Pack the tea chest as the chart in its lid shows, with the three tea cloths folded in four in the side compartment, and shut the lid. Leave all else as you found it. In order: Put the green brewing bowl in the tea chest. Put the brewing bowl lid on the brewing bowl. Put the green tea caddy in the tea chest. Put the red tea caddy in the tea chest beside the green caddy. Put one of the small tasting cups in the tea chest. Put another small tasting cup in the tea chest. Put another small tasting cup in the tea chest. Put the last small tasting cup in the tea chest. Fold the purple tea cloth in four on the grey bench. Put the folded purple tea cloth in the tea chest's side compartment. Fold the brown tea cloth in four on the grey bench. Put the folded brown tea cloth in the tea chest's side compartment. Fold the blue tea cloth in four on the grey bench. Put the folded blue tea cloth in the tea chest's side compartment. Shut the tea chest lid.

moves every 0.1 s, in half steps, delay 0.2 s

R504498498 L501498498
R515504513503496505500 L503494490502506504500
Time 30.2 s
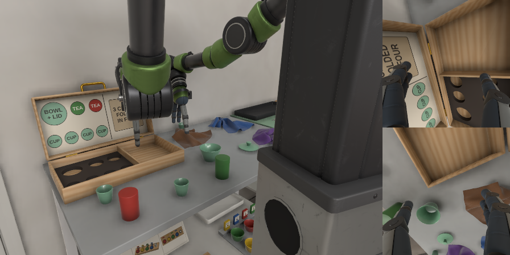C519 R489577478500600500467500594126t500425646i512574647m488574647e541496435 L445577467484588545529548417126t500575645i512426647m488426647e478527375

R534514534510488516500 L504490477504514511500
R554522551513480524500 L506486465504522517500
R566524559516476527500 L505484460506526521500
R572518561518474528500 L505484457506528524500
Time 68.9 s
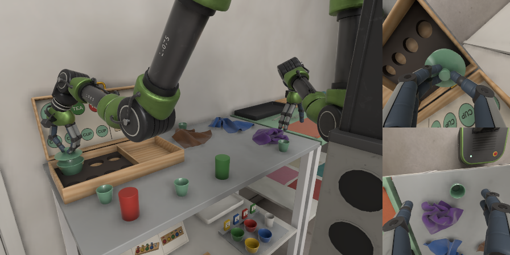C519 R607581492500600500422500438126t500425646i512574647m488574647e602552399 L393584437500600500401500517013t500515645i512484646m488485646e476539379

hold
L503498499
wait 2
L503500499
L503506499
L503510499
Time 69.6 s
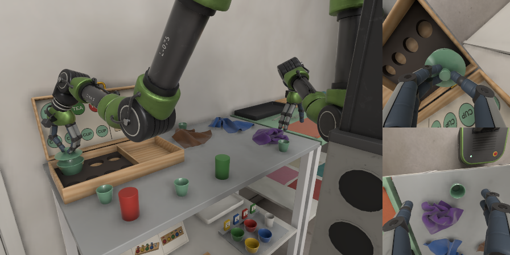C519 R607581492500600500422500438126t500425646i512574647m488574647e602552399 L393584437500600500401500517013t500515645i512484646m488486646e476540379

L501512498
L501510498
L501512498
L504512498
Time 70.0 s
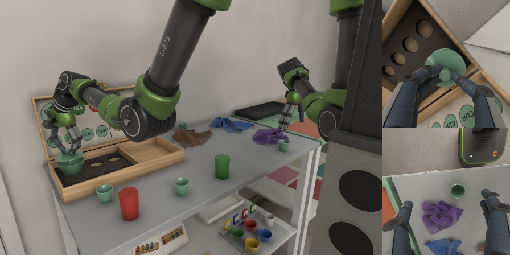C519 R607581492500600500422500438126t500425646i512574647m488574647e602552399 L393586437500600500401500517013t500515645i512484646m488486646e476540379

L504512498
L503512499
L501512498
L501512498
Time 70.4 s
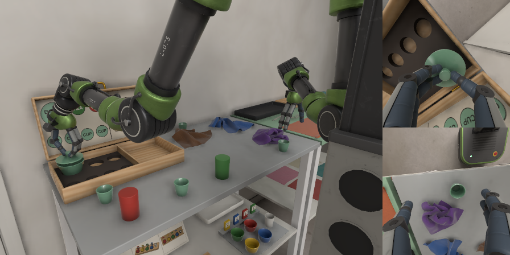C519 R607581492500600500422500438126t500425646i512574647m488574647e602552399 L393588437500600500401500517013t500515645i512484646m488486646e477540379

L501512498
L503512499
L503512499
L501498498
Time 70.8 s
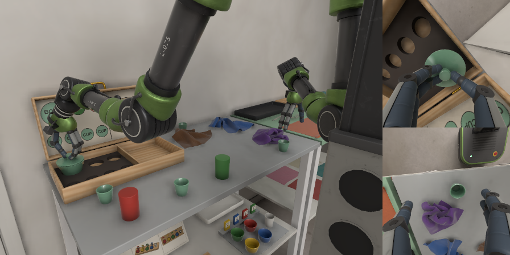C519 R607581492500600500422500438126t500425646i512574647m488574647e602552399 L393591437500600500401500517013t500515645i512484646m488486646e477540378

hold
Li500505499m500506497
L501498498
hold
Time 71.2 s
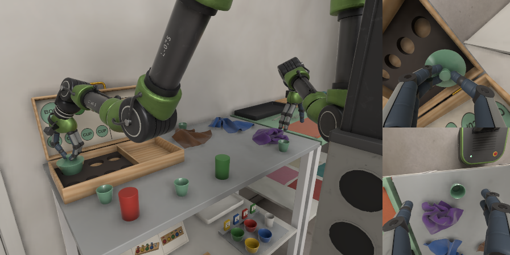C519 R607581492500600500422500438126t500425646i512574647m488574647e602552399 L393591437500600500401500517013t500515645i512484646m488486646e477540379

hold
Lt500494498i500504499m500505498
Lt500498499i500502499m500502499
Lt500501500i500499500m500499500
Lt500502500i500498500m500498500
Lt500503500i500497500m500497500
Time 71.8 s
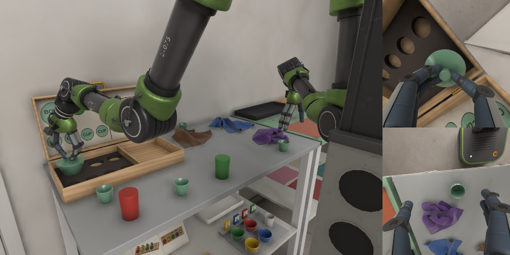C519 R607581492500600500422500438126t500425646i512574647m488574647e602552399 L393591437500600500401500517016t500517645i512483646m488484646e477540378

Lt500504500i500496500m500496500
Lt500511500i500488500m500488500
Li500491500
Lm500492501
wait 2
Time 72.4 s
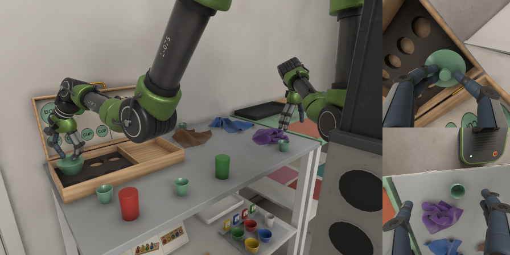C519 R607581492500600500422500438126t500425646i512574647m488574647e602552399 L393591437500600500401500517033t500525645i512475646m488476646e477540378

hold
L510464499t500507500i500493500m500493500
L522434500503502499500t500516500i500484500m500485500
L549424501503508499500t500518500i500482500m500482500
L578440501500514500500
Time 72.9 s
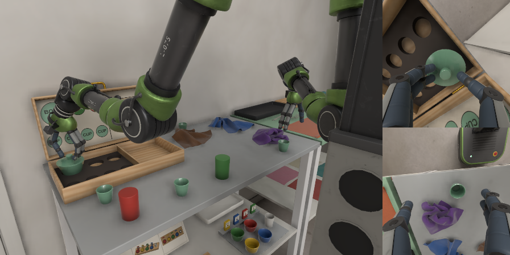C519 R607581492500600500422500438126t500425646i512574647m488574647e602552399 L394588437500600500401500517044t500531645i512470646m488470647e477540378

L602462501500518500500
L613478502498520499500
L616486501498520499500
L618490502498518499500
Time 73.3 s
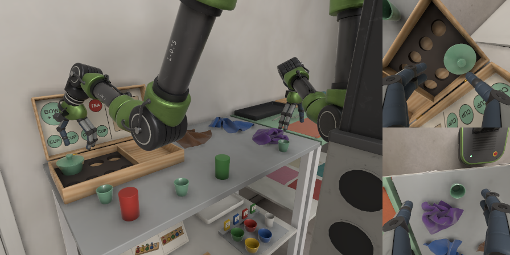C519 R607581492500600500422500438126t500425646i512574647m488574647e602552399 L406579438500600501403499524075t500547645i512455646m488455647e483543376

L617494499501518498500
L618496498501518498500
L618500495501518498500
L618502495498518499500
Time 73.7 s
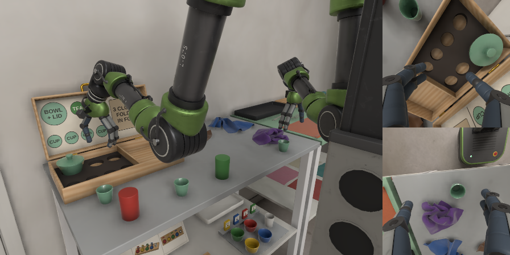C519 R607581492500600500422500438126t500425646i512574647m488574647e602552399 L425578438500600501406499534075t500547645i512454646m488454647e494548370

L618504495498518499500
L618504495499518497500
L618506495501520498500
L618506495501520498500
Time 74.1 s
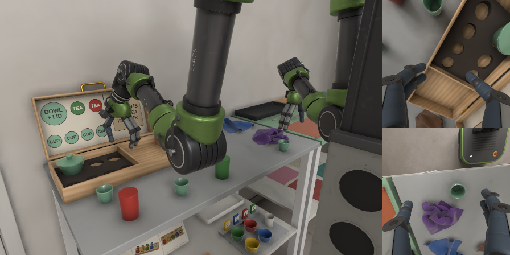C519 R607581492500600500422500438126t500425646i512574647m488574647e602552399 L446578438500600500410500544075t500547645i512454646m488454647e505552361

L618506495501518498500
L618504495501518498500
L616504494501518498500
L617506492498518499500
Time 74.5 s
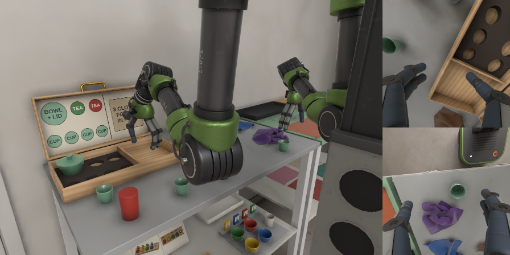C519 R607581492500600500422500438126t500425646i512574647m488574647e602552399 L462579437500600500415500552075t500547645i512454646m488454647e510553355

L617506492498518499500
L618506495500520500500
L618504495501520498500
L618504495501520498500
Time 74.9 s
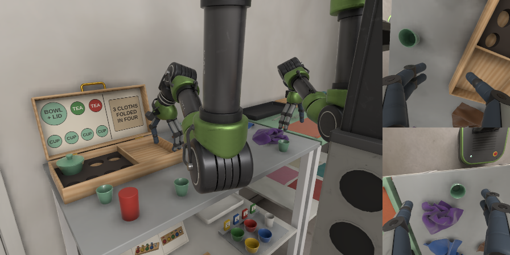C519 R607581492500600500422500438126t500425646i512574647m488574647e602552399 L483580436500600500421500562075t500547645i512454646m488454647e514553346

L617504492499518497500
L617506492499518497500
L619506493499518497500
L619506493501518498500
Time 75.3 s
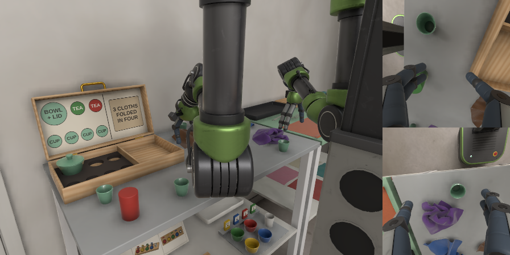C519 R607581492500600500422500438126t500425646i512574647m488574647e602552399 L502581436500600500428500570075t500547645i512454646m488454647e514553342

L618504495501518498500
L610504495501518498500
L581502496
L545502496498508499500
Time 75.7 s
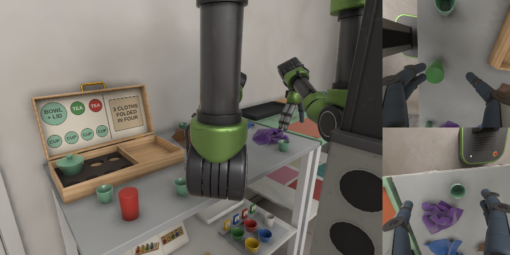C519 R607581492500600500422500438126t500425646i512574647m488574647e602552399 L519582435500600501435499576075t500547645i512454646m488454647e513553341

hold
hold
hold
hold
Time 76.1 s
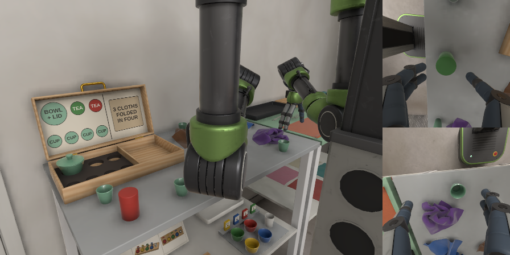C519 R607581492500600500422500438126t500425646i512574647m488574647e602552399 L527582435500600500438500579075t500547645i512454646m488454647e512553343

hold
L498516499
L498532499
L498546499
L498550499
L498552499
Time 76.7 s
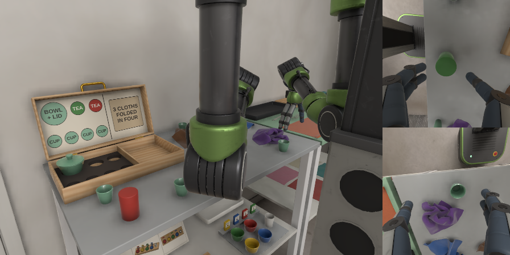C519 R607581492500600500422500438126t500425646i512574647m488574647e602552399 L526584435500600500438500579075t500547645i512454646m488454647e512553342

L498550499
L500536500
hold
hold
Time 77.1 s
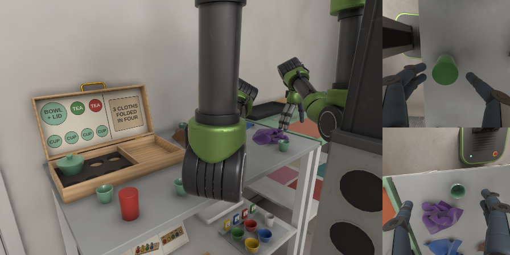C519 R607581492500600500422500438126t500425646i512574647m488574647e602552399 L526593435500600500438501579075t500547645i512454646m488454647e512553341

hold
hold
Lt500495500i500505500m500504500
Lt500487500i500512500m500512500
Li500512500
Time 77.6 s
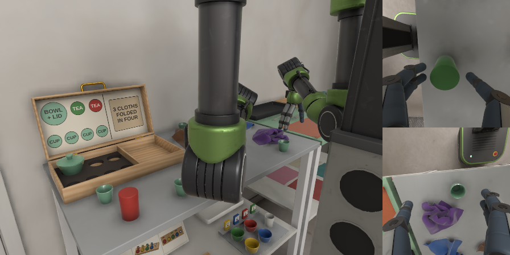C519 R607581492500600500422500438126t500425646i512574647m488574647e602552399 L526595435500600500438500579075t500547645i512454646m488454647e512553340

Lt500488500i500512500m500512500
Lt500488500i500512500m500512500
Lt500488500i500512500m500512500
Lt500495500i500504500m500508500
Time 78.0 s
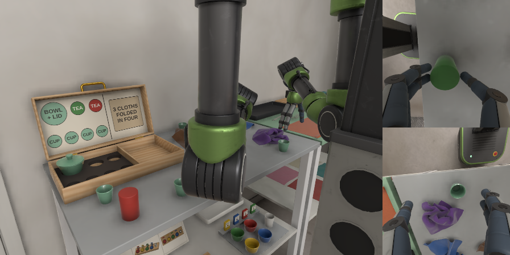C519 R607581492500600500422500438126t500425646i512574647m488574647e602552399 L526595435500600500438500579049t500533645i512467646m488467647e512553340

Lt500496499i500503499m500503499
L499500497t500491497i500506498m500506498
Lt500486496i500510498m500510497
Li500510498
Lt500486496i500511497m500512497
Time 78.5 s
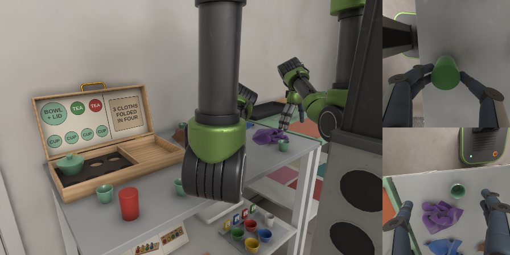C519 R607581492500600500422500438126t500425646i512574647m488574647e602552399 L526595435500600500438500579043t500530645i512469647m488469647e512553340

hold
hold
hold
L501462498502498501500
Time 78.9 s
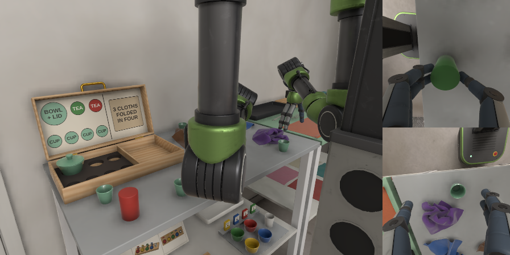C519 R607581492500600500422500438126t500425646i512574647m488574647e602552399 L526595435500600500438500579043t500530645i512470646m488470647e512553340

L498424499
L490396501
L475392503500498500500
L445416505500494500500
L415444510500488500500
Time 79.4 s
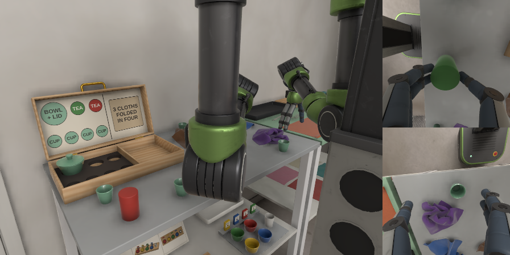C519 R607581492500600500422500438126t500425646i512574647m488574647e602552399 L525584436500600501438499578043t500530645i512469646m488470647e513553343

L394470513499484502500
L386486514499482502500
L381494514499482502500
L381498514502482501500
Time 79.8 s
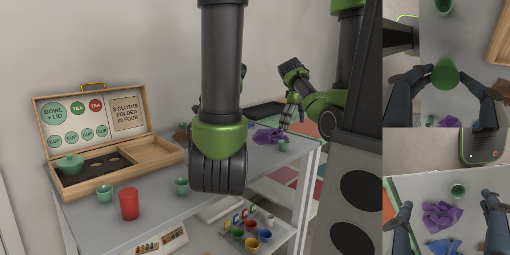C519 R607581492500600500422500438126t500425646i512574647m488574647e602552399 L515576437500600501434500575043t500530645i512469646m488470647e513553345

L380498513502482501500
L381500511501484503500
L380498513501484503500
L381498514501484503500
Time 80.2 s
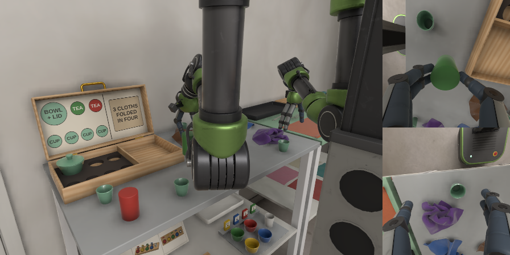C519 R607581492500600500422500438126t500425646i512574647m488574647e602552399 L496575440501600500427500568043t500530645i512470646m488470647e514553349

L381498514502482501500
L381498514502482501500
L381498511500482500500
L381498511499484502500
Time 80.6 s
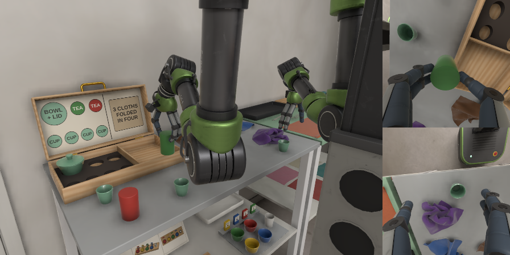C519 R607581492500600500422500438126t500425646i512574647m488574647e602552399 L476575442500600500421500561043t500530645i512469646m488470647e512553355

L380498513501484503500
L381498514501484503500
L381498514501482503500
L381500514502484501500
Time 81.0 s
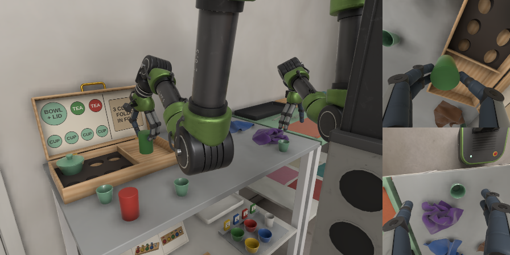C519 R607581492500600500422500438126t500425646i512574647m488574647e602552399 L455575445500600500415500552043t500530645i512469646m488470647e504551365

L381506514500484500500
L382512517500486500500
L384518518501488503500
L385520519501490503500
